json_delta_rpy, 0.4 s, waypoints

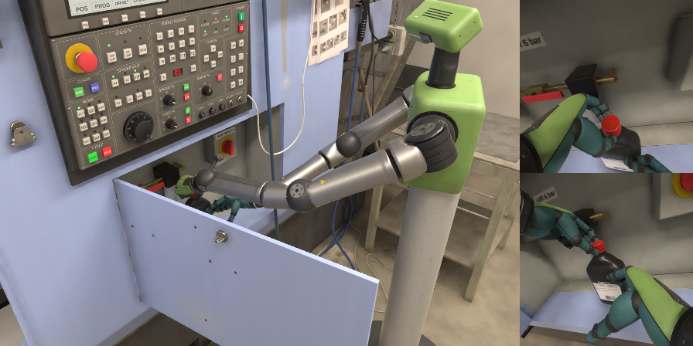R 702 163 136, 44 68 -58, 88 -47 11, 96, tips 15 -12 123, 21 106 124, 4 105 125, -13 107 122, -28 104 102. L 798 156 219, 12 -46 -88, -98 5 -17, 31, tips 15 -24 124, 25 -72 125, 7 -68 124, -10 -42 56, -22 -42 51. Camera 99 1254 1069, 32 -80 -51, -93 -36 -1

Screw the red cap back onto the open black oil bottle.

{"right": {"position": {"x": 0.9, "y": -0.6, "z": 0.2}, "rotation": {"roll": 0.0, "pitch": 0.0, "yaw": 0.1}, "thumb": {"thumb_x": -0.1, "thumb_y": 0.1, "thumb_z": 0.0}, "index": {"index_x": 0.1, "index_y": 0.0, "index_z": 0.0}, "middle": {"middle_x": 0.3, "middle_y": 4.6, "middle_z": -1.0}}, "left": {"position": {"x": -1.6, "y": -2.3, "z": 1.1}, "grip": 0.34, "thumb": {"thumb_x": 0.0, "thumb_y": 1.0, "thumb_z": 0.0}, "index": {"index_x": 0.0, "index_y": -1.0, "index_z": 0.0}, "middle": {"middle_x": 0.1, "middle_y": -1.5, "middle_z": 0.4}, "ring": {"ring_x": -0.3, "ring_y": 0.6, "ring_z": 0.2}, "little": {"little_x": 0.7, "little_y": 0.8, "little_z": 0.4}}}
